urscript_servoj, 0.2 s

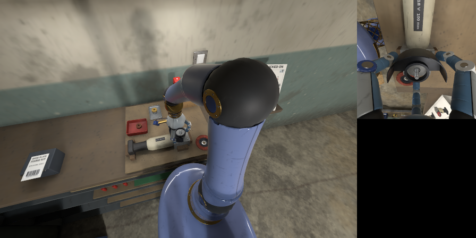R joints -11 7 -1 129 -4 46 43, 377 46 113, -2 -6 -100, 87 -49 1, 88, tips 0 -52 146, 46 26 146, -44 25 146. Torso joints 579. Base. Head -14 52. Camera 13 132 697, 60 -15 -78, -25 -97 0
servoj([-0.2005, 0.1145, -0.0178, 2.2533, -0.0701, 0.8016, 0.7474])
rq_move(98)
set_thumb([0.000, -0.052, 0.146])
set_index([0.046, 0.026, 0.146])
set_middle([-0.044, 0.025, 0.146])
set_torso([0.579])
set_base([0.000, 0.000, 0.0000])
set_head([-0.2502, 0.9007])

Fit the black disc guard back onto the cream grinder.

servoj([-0.1556, 0.0935, -0.0291, 2.2605, 0.0239, 0.7944, 0.6421])
rq_move(125)
set_thumb([0.000, -0.036, 0.145])
set_index([0.024, 0.014, 0.142])
set_middle([-0.022, 0.013, 0.142])
set_base([0.000, 0.000, -0.0001])
set_head([-0.2520, 0.8999])
